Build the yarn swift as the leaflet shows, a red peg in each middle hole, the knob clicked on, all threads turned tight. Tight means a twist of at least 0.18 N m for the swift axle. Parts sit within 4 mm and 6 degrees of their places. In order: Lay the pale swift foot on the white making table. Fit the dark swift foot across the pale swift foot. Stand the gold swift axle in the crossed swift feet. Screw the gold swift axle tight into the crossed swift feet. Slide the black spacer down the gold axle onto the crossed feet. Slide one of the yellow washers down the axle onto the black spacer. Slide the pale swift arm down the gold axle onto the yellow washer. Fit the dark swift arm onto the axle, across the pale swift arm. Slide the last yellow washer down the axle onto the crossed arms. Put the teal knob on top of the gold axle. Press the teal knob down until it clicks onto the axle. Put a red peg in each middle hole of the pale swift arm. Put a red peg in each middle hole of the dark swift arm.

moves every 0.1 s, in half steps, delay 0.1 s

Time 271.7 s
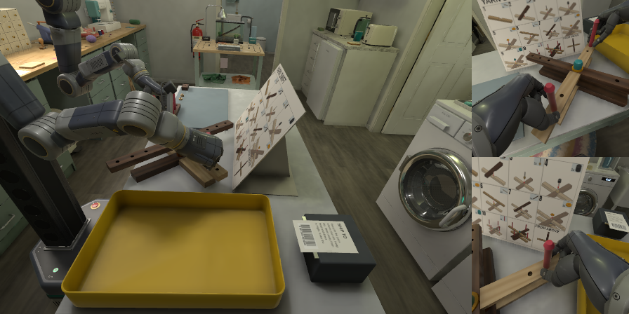C536 R484591381501586551600502496020t516522625i515570625m507544566r490542559l478541553e394578375 L434591439502588452400500497018t515477624i515431625m507456566r490459559l478460554e345585484

R503482461i500502500m500499507r500500504l500499504 L502480538m500500506r500500504l501500503
R503478455m500500506r500500503 L501476546m500500506r500500504l500500503
R503478459r500500502l501500502 L501480542l500500502
R502484470r500500502 L502486532r500500502
R504494481t500501500m499500501l500500502 L502494518r500500502l501500501
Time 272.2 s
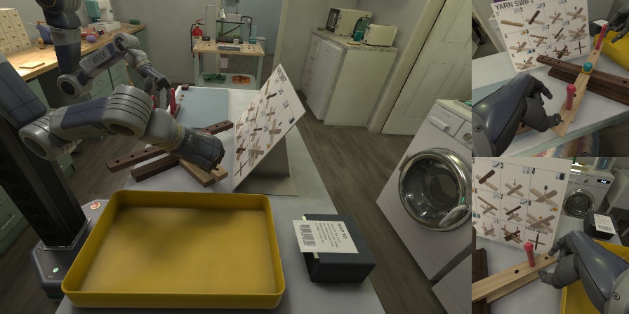C536 R484584370501586551600501496022t515521624i515573625m507544573r490541564l479539558e398576372 L433585449502588452400500497021t515478624i515428625m507456573r490459564l478460558e346585483

Rr500499501l500500502 Ll501500501
Rm500500501r500499501 L504504502r500501501
Ll500501501
Lm500500501
hold
R504494500t500503500i500497500 L504496504t500498500i500502500
R504478500t500508499i501492499m500500498r500500499l500500498 L503484508t500494499i500506499m500500498r500500498l500499499
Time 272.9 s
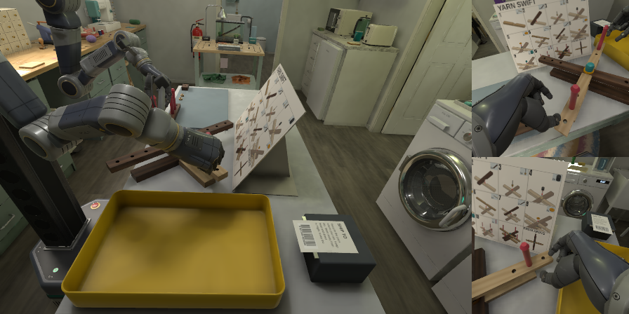C536 R484584370501586551600502496020t515522624i515572625m506544574r490540566l479539560e399576371 L433584450502588452400500497020t515478624i515428625m507456574r490460566l479461560e347585482

R502456504t500503500i500497500m499500500r500500501l501500500 L503476528500502500500t500499500i500502500m499500500r500499500l501500500
R501434510t500498500i500501500r500500501 L505476556500504500500t500495499i501505499m500500499r500500499l501500499
R493422525500498500500m500500501l500500501 L507482580498504500500t500502501i500498501m500500501r500500501l500500501
R482420549 L507492596498504500500m500500501
R472436572500496500500 L508498604498506500500
